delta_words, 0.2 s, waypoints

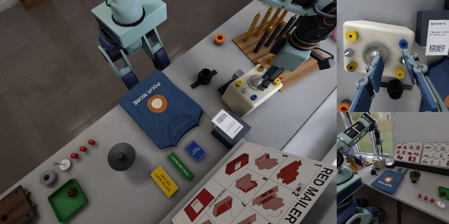R 328 520 316, 1 100 -1, -52 -1 -86, 39. Base. Camera 759, -4 93 36, 100 4 0

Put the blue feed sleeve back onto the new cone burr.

R left 8 down 11 near 22 cw 1 close 7 B500500500
